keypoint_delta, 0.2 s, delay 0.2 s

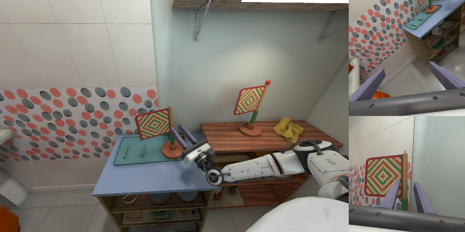R 11 384 487, -57 -30 76, 78 8 62, 40. L -563 330 -107, 12 57 81, 87 33 -37, 128. Head -32 33. Camera 1230, 0 54 84, 100 0 0

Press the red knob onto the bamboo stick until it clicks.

R514494480519508526506563513 L500500500500500500500500500
